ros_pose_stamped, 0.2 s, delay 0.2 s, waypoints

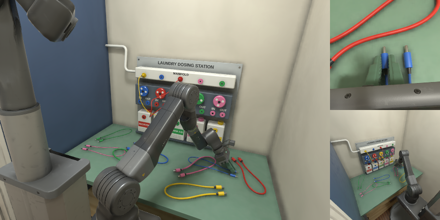R 586 -388 16, -4 -64 -76, -100 6 0, 11. Base. Camera -345 -300 663, 89 31 -35, 34 -94 4
pose: {position: {x: 0.5855, y: -0.3880, z: 0.0164}, orientation: {x: 0.645, y: -0.682, z: 0.236, w: 0.250}}
gripper: {position: 0.0114}
base: {forward: 0.0000, left: 0.0000, turn_left: 0.000}

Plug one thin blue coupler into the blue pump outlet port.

pose: {position: {x: 0.5855, y: -0.3880, z: 0.0764}, orientation: {x: 0.645, y: -0.683, z: 0.237, w: 0.248}}
gripper: {position: 0.0004}
base: {forward: 0.0006, left: 0.0000, turn_left: 0.000}
